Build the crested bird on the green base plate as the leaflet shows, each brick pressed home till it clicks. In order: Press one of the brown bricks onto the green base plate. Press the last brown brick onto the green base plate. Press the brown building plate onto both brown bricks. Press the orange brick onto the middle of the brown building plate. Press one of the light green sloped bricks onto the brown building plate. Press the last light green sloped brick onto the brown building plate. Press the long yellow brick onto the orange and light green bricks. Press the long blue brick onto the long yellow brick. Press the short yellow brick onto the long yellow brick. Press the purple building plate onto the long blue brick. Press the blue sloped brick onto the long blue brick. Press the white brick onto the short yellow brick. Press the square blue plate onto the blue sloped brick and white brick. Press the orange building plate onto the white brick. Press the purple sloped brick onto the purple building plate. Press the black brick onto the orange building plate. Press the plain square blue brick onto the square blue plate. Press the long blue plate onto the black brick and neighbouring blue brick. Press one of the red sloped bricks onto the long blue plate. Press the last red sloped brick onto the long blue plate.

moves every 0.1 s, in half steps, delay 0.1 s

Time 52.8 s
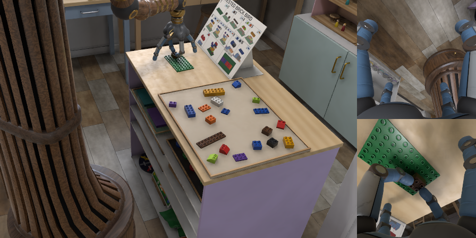C539 R508745692500600500456500590024t500478663i615500677m500522663r384500676e455648606 L330787698500600500586500551196t500610679i610500679m500390679r390500679e378663622

hold
hold
hold
hold
R500502500501500502500
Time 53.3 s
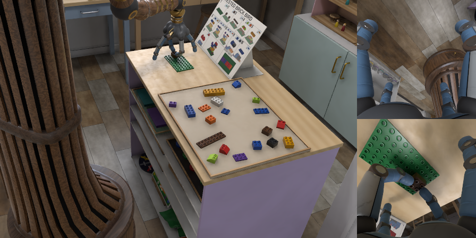C539 R508745692500600500456500590024t500479663i615500677m500523663r384500676e454648606 L330787698500600500586500551196t500610679i610500679m500390679r390500679e378663622

R501504502
R501504497
R500502496
R501500497
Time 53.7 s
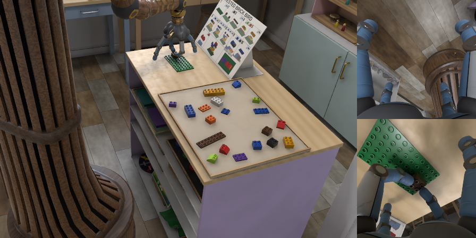C539 R508745692499600500456500590024t500479663i615500677m500523663r384500676e455647606 L330787698500600500586500551196t500610679i610500679m500390679r390500679e378663622

R502500499
R500500500
R496500500
R497500497
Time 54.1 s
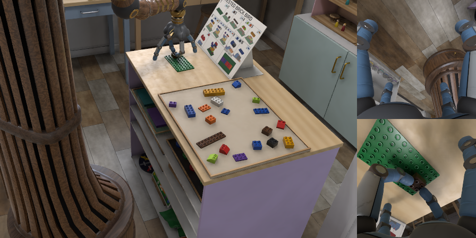C539 R508746692499600500456500590024t500479663i615500677m500523663r384500676e455647607 L330787698500600500586500551196t500610679i610500679m500390679r390500679e378663622

R498500495
R499502494
R503504497
R503508497
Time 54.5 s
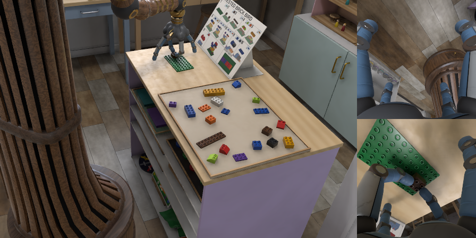C539 R507746692499600500456500590024t500479663i615500677m500523663r384500676e455647606 L330787698500600500586500551196t500610679i610500679m500390679r390500679e378663622

R503512497
R501514497t500517488m500473479
R501514497
R503514497
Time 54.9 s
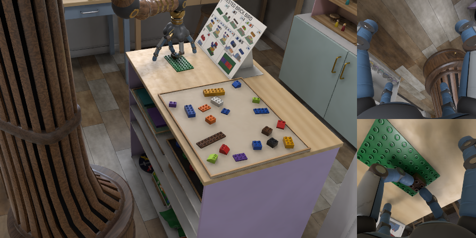C539 R507747692499600500456500590024t500478663i615500677m500522663r384500676e456647607 L330787697500600500586500551196t500610679i610500679m500390679r390500679e378663622

R503514497t500517487m500474480
hold
hold
R502508495t500509494m500486491
R502504495t500501500m500499500
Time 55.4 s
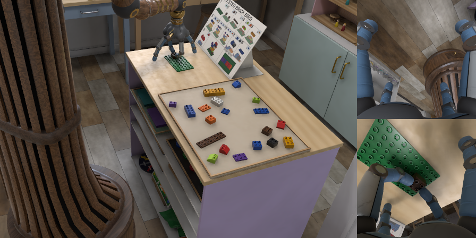C539 R507747693500600500456500590024t500478663i615500677m500522663r384500676e456647607 L330787697500600500586500551196t500610679i610500679m500390679r390500679e378663622

R502500495t500499500m500501500
R502498495t500498500m500502500
Rt500497500m500503500
Rt500496500i502500499m500503500r498500499
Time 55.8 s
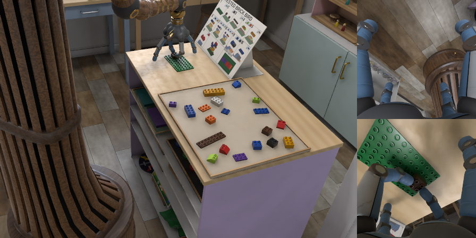C539 R508747692499600500456500590026t500477663i615500677m500523663r384500676e456647606 L330787698500600500586500551196t500610679i610500679m500390679r390500679e378663622

R499496498t500493500i514500493m500507500r487500493
Ri520500489r483500491
Ri523500486r479500487
Ri516500489r483500489
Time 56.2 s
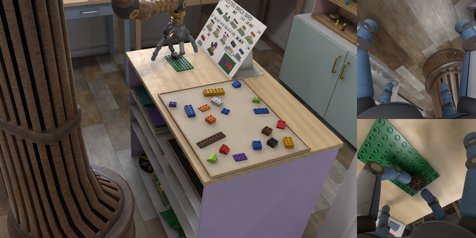C539 R507746692499600500456500590039t500470663i627500672m500529663r374500671e456647606 L330787698500600500586500551196t500610679i610500679m500390679r390500679e378663622

R501492497i510500491r489500492
R502482495i505500495r493500495
R506470489500502500500i505500496e489500501
R513460476i505500496r497500497
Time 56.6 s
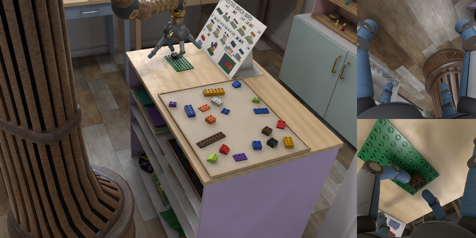C539 R508745692499600500456500590042t500469663i641500662m500531663r357500661e455648606 L330787698500600500586500551196t500610679i610500679m500390679r390500679e378663622

R525458458500504500500
R541466435500508500500i503500497
R554476416498512501500
R562484401498516501500e507528457
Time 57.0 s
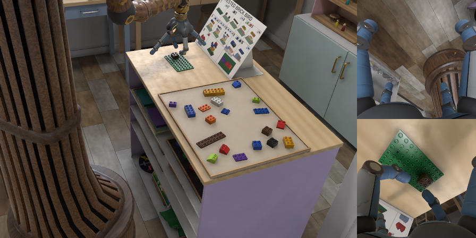C539 R513736684500600501460499591042t500469663i645500659m500531663r355500658e452652600 L330787698500600500586500551196t500610679i610500679m500390679r390500679e378663621

R567492392501518502500e510528454
R568498390498520501500
R568502390498524501500
R569502391498524501500
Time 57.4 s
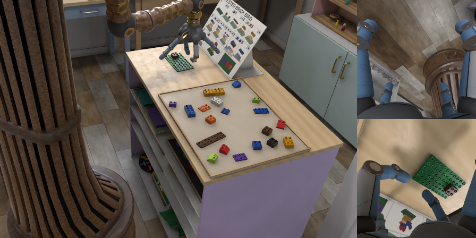C539 R527734662499600501472499596042t500469663i646500658m500531663r354500658e453659588 L330787698500600500586500551196t500610679i610500679m500390679r390500679e378663622

R569502391500524500500e518516468
R567500392500526500500
R567500392497528499500
R568500394497528499500
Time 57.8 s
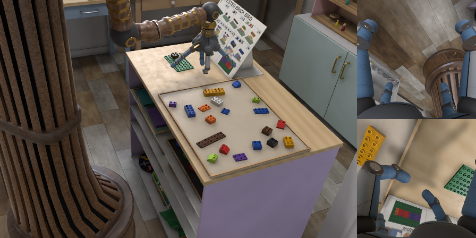C539 R543734638499600501491499600042t500469663i646500658m500531663r354500658e457664578 L330787697500600500586500551196t500610679i610500679m500390679r390500679e378663622

R566500395500528500500
R565500393500528500500e523500494
R567500392499526498500e527496501
R566500395499526498500e533494505
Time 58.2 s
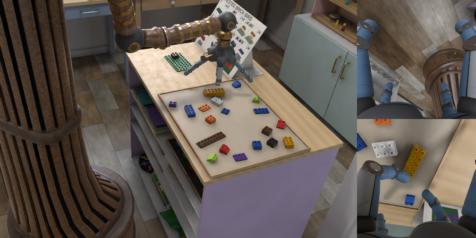C539 R558734614499600501513499599042t500469663i646500658m500531663r354500658e462665574 L330787697500600500586500551196t500610679i610500679m500390679r390500679e378663622

R566500395497526499500
R566500395497526499500
R566498395499526498500
R568498394499524498500
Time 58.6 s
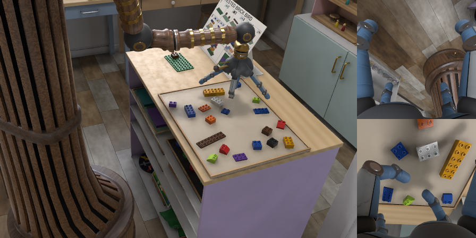C539 R573735591499600500533500595042t500469663i646500658m500531663r354500658e471664575 L330787697500600500586500551196t500610679i610500679m500390679r390500679e378663622

R568498394499522498500e565480512
R566500395499522498500e570478510
R562502401498518496500e571476501
R556502411497514497500
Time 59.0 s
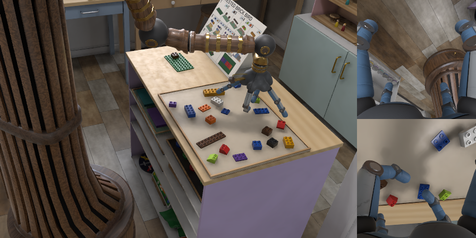C539 R588735568498600501549500587042t500469663i646500658m500531663r354500658e486660576 L330787697500600500586500551196t500610679i610500679m500390679r390500679e378663622

R547504426497512499500
R539506440498508496500
R528508456498504496500
R518508472499502498500
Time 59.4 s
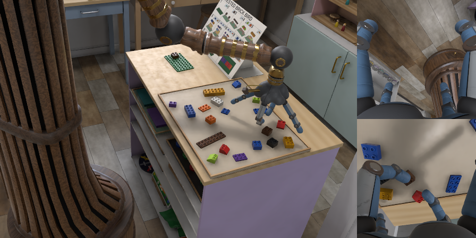C539 R599737550499600501557500582042t500469663i646500658m500531663r354500658e499655573 L330787697500600500586500551196t500610679i610500679m500390679r390500679e378663622

R510508482
R503508492
R499504498
hold
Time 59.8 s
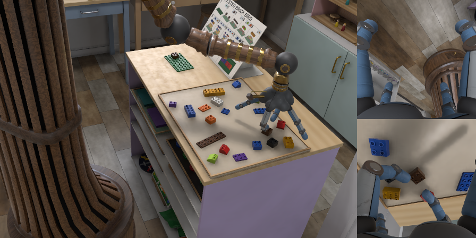C539 R603739546499600500558500582042t500469663i646500658m500531663r354500658e503654571 L330787697500600500586500551196t500610679i610500679m500390679r390500679e378663622

hold
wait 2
R497498499
R496498500
R495498502
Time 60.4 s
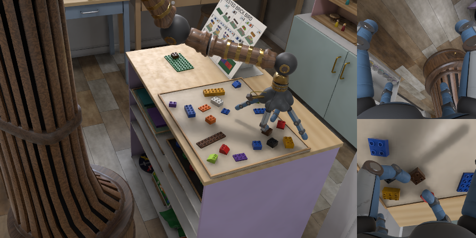C539 R603740546499600500558500582042t500469663i646500658m500531663r354500658e503654571 L330787697500600500586500551196t500610679i610500679m500390679r390500679e378663622

hold
hold
hold
R497508497499502498500
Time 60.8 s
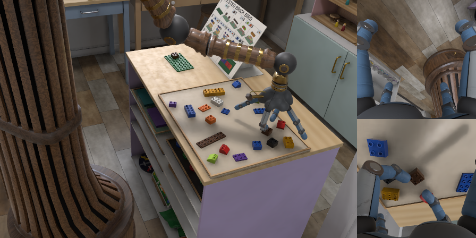C539 R602740546499600500558500582042t500469663i646500658m500531663r354500658e503654572 L330787697500600500586500551196t500610679i610500679m500390679r390500679e378663622

R497520497
R497526497
R497524499t500501500
R497516499t500503499i499500501m500496498r501500501
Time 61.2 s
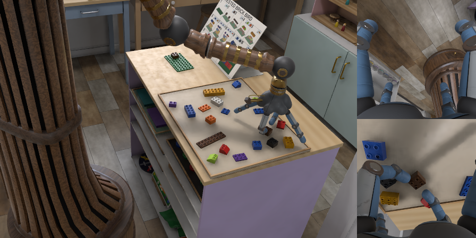C539 R602745546500600500558500581042t500469663i646500658m500531663r354500658e503654571 L330787697500600500586500551196t500610679i610500679m500390679r390500679e378663622

R497508499t500501500i501500500m500498500r499500500
Rt500503499i499500501m500496498r501500501
Rt500500501i500500499m500500501r500500499
R497498499
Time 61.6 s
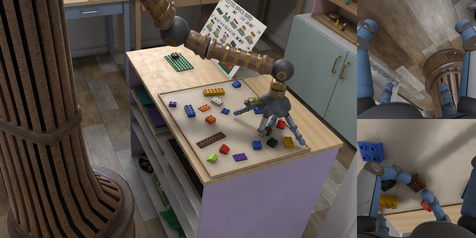C539 R602747546500600500558500581036t500472662i645500659m500528662r355500659e503654570 L330787697500600500586500551196t500610679i610500679m500390679r390500679e378663622

Ri504500497r496500496
Rt500503500i504500496m500498501r496500496
Rt500509500m500492500
Rt500506500m500494500
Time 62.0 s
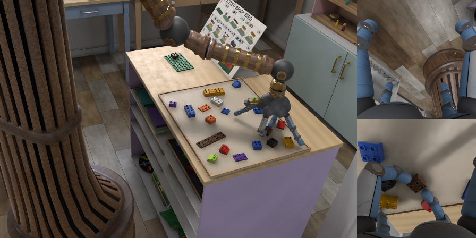C539 R602747546500600500558500581035t500473663i645500658m500528663r358500661e503655570 L330787697500600500586500551196t500610679i610500679m500390679r390500679e378663622

Rt500504497i498500502m500492496r497500497
R498498501t500504496i495500504m500491494r499500499
Rt500502497i494500505m500495496r500500499
Rt500504499i494500505m500496498
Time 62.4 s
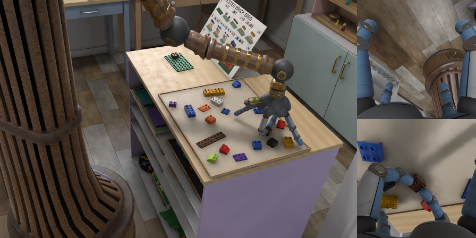C539 R602747546500600500558500581025t500478662i642500660m500522662r361500663e503655570 L330787697500600500586500551196t500610679i610500679m500390679r390500679e378663622

R497494499i496500504m500495498r498500498
R497486499t500505498i496500503m500494497
R495478504m500493496r496500497e500496513
R492470510t500505496i499500500m500492495
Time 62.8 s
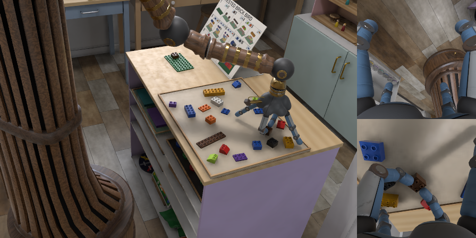C539 R602744546500600500559500581025t500478663i636500666m500523663r364500666e502654571 L330787697500600500586500551196t500610679i610500679m500390679r390500679e378663622

R480466524500498500500t500506496i498500502m500491495r497500498
R469466538500494500500i497500502m500490494
R457470559500490500500
R445476578501486502500t500508495m500488493r501500501
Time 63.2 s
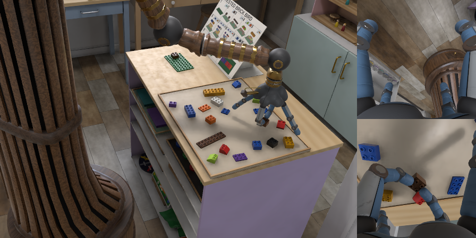C539 R597738553501600500556500583025t500478663i634500667m500523663r361500664e497656573 L330787697500600500586500551196t500610679i610500679m500390679r390500679e378663622

R435484594501482502500i497500502m500487492e432520514
R428492601501478502500e429522508
R427496606501474502500t500509493i497500502m500486490r502500501e430520497
R425498605501472502500t500510493i497500502m500485490r502500501e439518491
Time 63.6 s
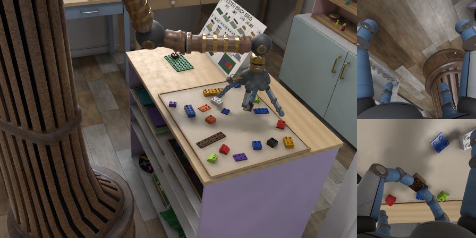C539 R583735574501600499543500590024t500478663i631500669m500522663r362500665e481662575 L330787697500600500586500551196t500610679i610500679m500390679r390500679e378663622

R426498607501470502500e447514489
R426498607502468504500t500511492i497500502m500483489r498500499e456510491
R426500607502468504500e463506495
R427500606501468502500t500512491i497500502m500482487r497500498e467504500
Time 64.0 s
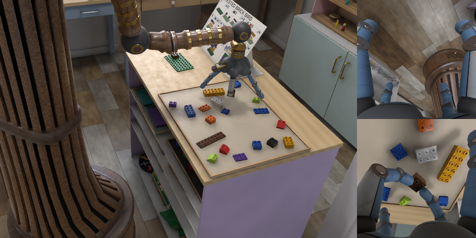C539 R567735598501600499521501598024t500478663i628500671m500522663r368500669e467665572 L330787697500600500586500551196t500610679i610500679m500390679r390500679e378663622

R427498606503466501500e471502504
R425498605503466503500t500513491i497500502m500480486r501500501
R427500604501468502500
R427500606501468502500t500514489i498500501m500479484r502500501
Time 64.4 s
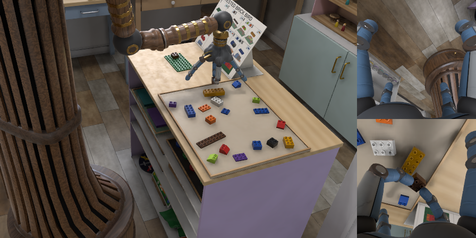C539 R551735621500600500496500600024t500478663i625500673m500522663r366500668e460666571 L330787697500600500586500551196t500610679i610500679m500390679r390500679e378663622

R427498606501470502500
R428498603501472502500t500515489i498500501m500477483r502500501e481484544
R428498603501472502500t500515488i498500501m500477482r505500503e479480551
R430500602503474501500t500516488i497500501m500476482r507500504e483478550
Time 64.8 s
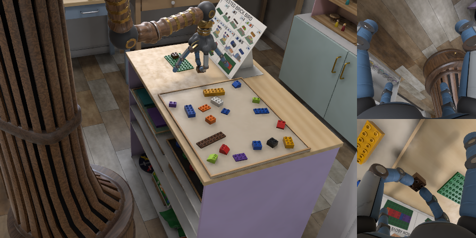C539 R533735648500600499470501596024t500479663i623500674m500522663r369500670e455663580 L330787697500600500586500551196t500610679i610500679m500390679r390500679e378663622

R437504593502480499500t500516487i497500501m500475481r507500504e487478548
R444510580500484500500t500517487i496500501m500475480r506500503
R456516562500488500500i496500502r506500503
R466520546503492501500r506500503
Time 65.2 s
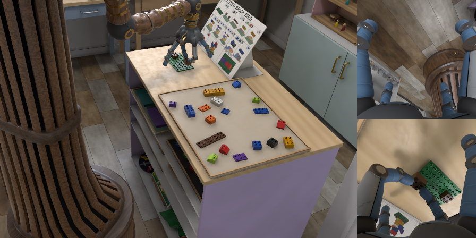C539 R521738667500600498458501591019t500481662i618500676m501519662r378500674e453659589 L330787698500600500586500551196t500610679i610500679m500390679r390500679e378663622

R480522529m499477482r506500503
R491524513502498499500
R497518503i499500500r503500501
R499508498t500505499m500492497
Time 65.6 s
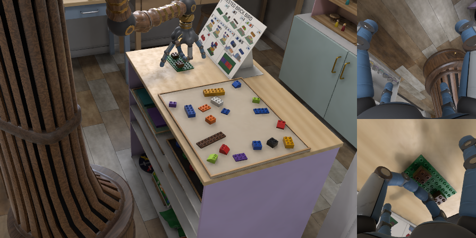C539 R518742671500600499456501590000t500490654i616500677m500506652r383500677e453658591 L330787698500600500586500551196t500610679i610500679m500390679r390500679e378663622

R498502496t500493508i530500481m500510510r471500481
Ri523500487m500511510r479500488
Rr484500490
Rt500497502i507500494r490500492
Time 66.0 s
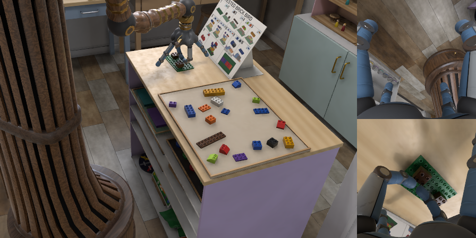C539 R518743671500600500456500590009t500485662i638500664m500514661r363500665e453658591 L330787697500600500586500551196t500610679i610500679m500390679r390500679e378663622

R498496496t500493501i506500495m500508501
R496494495500498500500t500488500m500512500
R493494494500494500500t500487500i505500496m500513500
R493496494500494500500t500492500i505500496r499500499
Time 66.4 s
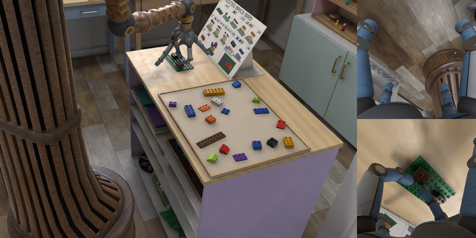C539 R517743671500600500455500589029t500475663i641500662m500524662r355500658e452658590 L330787698500600500586500551196t500610679i610500679m500390679r390500679e378663622

R493498494500494500500i505500496
R490500493500494500500
R490500493501494502500
R491498495501494502500
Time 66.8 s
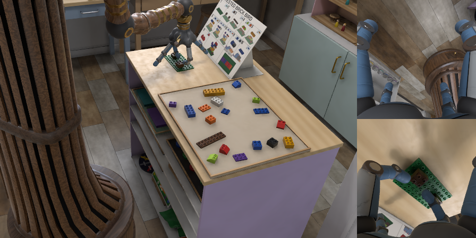C539 R515742670500600499451501587041t500470663i645500658m500531663r354500658e452659588 L330787698500600500586500551196t500610679i610500679m500390679r390500679e378663622

R493498494500494500500
hold
R498502496
R498508496
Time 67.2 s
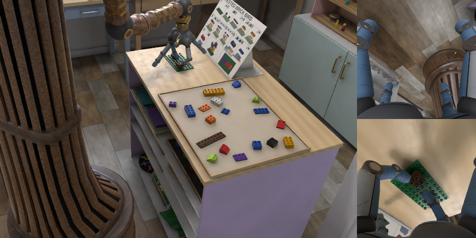C539 R514742669500600500448500585041t500470663i646500658m500531663r354500658e451660587 L330787698500600500586500551196t500610679i610500679m500390679r390500679e378663622

R498512496
R501512497t500501500m500499500
R501510497502498499500t500502500i499500500m500497499r501500501
R501508497t500501500i500500499m500499500r500500499
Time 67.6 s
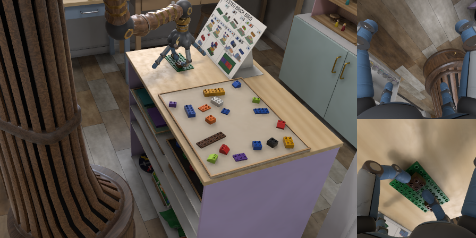C539 R514745669500600500448500585041t500470663i646500658m500530663r354500658e452660587 L330787698500600500586500551196t500610679i610500679m500390679r390500679e378663622

Ri501500499r500500499
Rr499500499
hold
hold
hold
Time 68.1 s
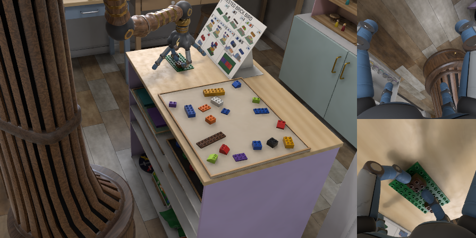C539 R514746669500600500447500585039t500471663i646500657m500529663r354500657e452660586 L330787698500600500586500551196t500610679i610500679m500390679r390500679e378663622

hold
R501500497
R502500495
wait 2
R498498501t500501500m500499500
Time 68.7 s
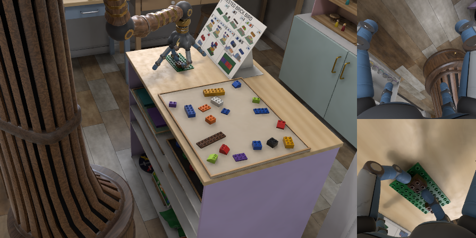C539 R514746669500600500447500585039t500471663i646500657m500529663r354500657e452660586 L330787698500600500586500551196t500610679i610500679m500390679r390500679e378663622

R496496502t500507500m500494500
Rt500512500m500488500
Rt500503500m500497500
R501500497t500503497i497500503m500494496r503500503
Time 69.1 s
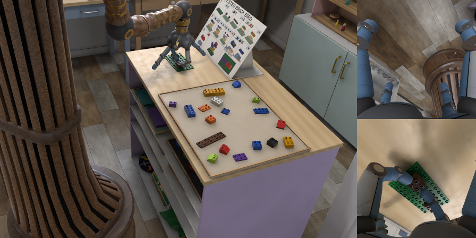C539 R513746670500600500447500585027t500477663i646500657m500524663r354500657e452660586 L330787698500600500586500551196t500610679i610500679m500390679r390500679e378663622

Rt500502497i495500505r505500505
R501494497t500504498i494500505m500495497r506500505
R501490497i497500503m500495498r504500503
R502486499i498500501m500494497
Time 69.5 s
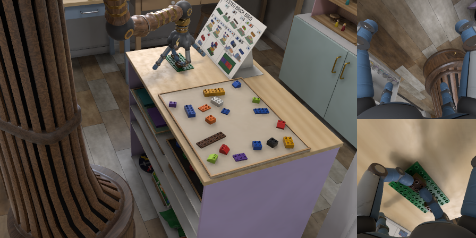C539 R514745670500600500447500585025t500478662i642500661m500523662r358500661e452660586 L330787698500600500586500551196t500610679i610500679m500390679r390500679e378663622

R502486499501502502500t500504498i497500502m500493497r504500503
R509490500501508502500t500505497i496500503m500492496r505500504
R515494504500510500500i495500504m500491495r505500504
R516498506500510500500t500506496i495500504m500490494r504500503
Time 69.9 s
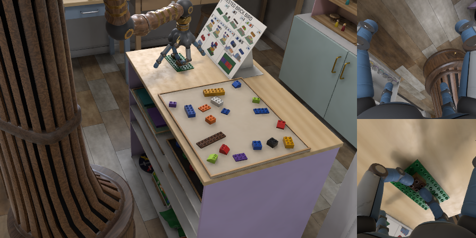C539 R515743670500600500450499586025t500478663i638500664m500523663r363500665e452660587 L330787697500600500586500551196t500610679i610500679m500390679r390500679e378663622

R515500504500510500500
R511500499500508500500t500508495i497500502m500489493r503500502
R504500498500504500500m500488492r503500502
hold
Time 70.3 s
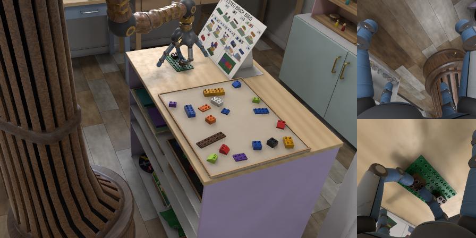C539 R518743671499600500456500590024t500478663i634500667m500522663r366500667e453658590 L330787698500600500586500551196t500610679i610500679m500390679r390500679e378663622

Rt500509494i497500502m500486491r503500502
hold
Rt500510493i496500502m500485490r503500502
Rt500511492m500484489r503500502
R501504497i497500502m500483489
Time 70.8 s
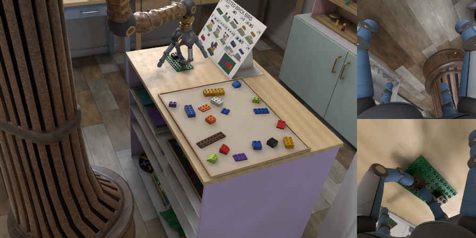C539 R518743671500600500456500590024t500478663i629500670m500523663r371500670e453658590 L330787698500600500586500551196t500610679i610500679m500390679r390500679e378663622

R501508497499500503500t500512492i497500502m500482488r502500501
R501506497
R501504497t500513491i497500502m500481486r502500501
R501506497t500513490i497500501m500480485r503500502
